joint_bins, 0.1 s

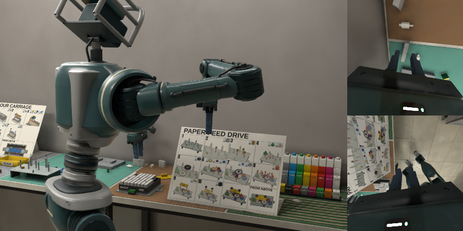R joints 104 41 -90 117 104 -93 -69, 377 -129 1115, -2 0 -100, -56 -83 1, 19. L joints 70 70 -97 67 90 -57 -62, 456 565 856, 11 7 -99, -86 -49 -13, 30. Torso joints 468. Base. Camera -477 -1322 1408, 51 85 -17, 86 -51 1

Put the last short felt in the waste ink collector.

128 128 128 128 128 128 128 44 126 128 128 127 129 130 127 69 128 128 128 128
